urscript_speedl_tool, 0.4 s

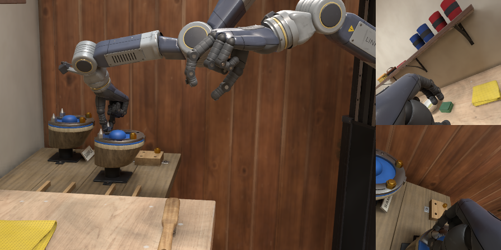R -221 357 1492, -1 100 1, 49 0 87, 4, tips 18 33 124, 19 59 126, 7 45 63, -10 43 56, -22 42 51. L 32 141 897, -48 86 -13, 81 50 29, 36, tips 15 -21 125, 24 -72 125, 6 -72 125, -10 -40 66, -21 -39 59. Base. Camera 501, 0 23 97, 100 -2 0

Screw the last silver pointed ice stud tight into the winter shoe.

speedl(in_tool([0.002, 0.001, -0.001, 0.01, 0.00, 0.95]), a=5) # right
rq_move(255) # right
set_thumb([0.000, 0.000, 0.000]) # right
set_index([0.000, 0.000, 0.000]) # right
set_middle([0.000, 0.000, 0.000]) # right
set_ring([0.000, 0.000, 0.000]) # right
set_little([0.000, 0.000, 0.000]) # right
speedl(in_tool([0.001, 0.000, 0.000, 0.00, 0.00, 0.00]), a=5) # left
rq_move(160) # left
set_thumb([0.000, 0.000, 0.000]) # left
set_index([0.000, 0.000, 0.000]) # left
set_middle([0.000, 0.000, 0.000]) # left
set_ring([0.000, 0.000, 0.000]) # left
set_little([0.000, 0.000, 0.000]) # left
set_base([0.000, 0.001, 0.002])
